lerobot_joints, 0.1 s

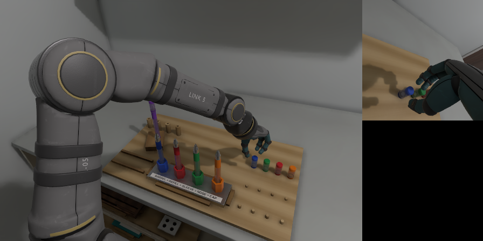R joints 152 -27 132 111 12 17 17, 515 -144 883, -1 0 -100, 78 -62 -1, 27, tips 12 19 104, 20 59 105, 5 59 105. Torso joints 492. Base. Camera 23 -215 1354, 69 42 -59, 46 -89 -9
{"j1.pos": 152.3, "j2.pos": -27.0, "j3.pos": 132.3, "j4.pos": 111.0, "j5.pos": 12.3, "j6.pos": 17.0, "j7.pos": 16.7, "grip.pos": 34, "thumb_x.pos": 12.2, "thumb_y.pos": 19.4, "thumb_z.pos": 104.2, "index_x.pos": 20.3, "index_y.pos": 59.3, "index_z.pos": 105.1, "middle_x.pos": 5.0, "middle_y.pos": 59.5, "middle_z.pos": 105.2, "t1.pos": 492.2, "forward.pos": 0.0, "left.pos": 0.0, "turn_left.pos": 0.0}

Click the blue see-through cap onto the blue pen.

{"j1.pos": 164.4, "j2.pos": -26.5, "j3.pos": 143.2, "j4.pos": 110.5, "j5.pos": 26.0, "j6.pos": 12.5, "j7.pos": -6.3, "grip.pos": 34, "thumb_x.pos": 11.6, "thumb_y.pos": 19.2, "thumb_z.pos": 104.4, "index_x.pos": 20.3, "index_y.pos": 59.3, "index_z.pos": 105.1, "middle_x.pos": 5.0, "middle_y.pos": 60.1, "middle_z.pos": 105.0, "t1.pos": 491.9, "forward.pos": -0.1, "left.pos": 0.0, "turn_left.pos": 0.0}
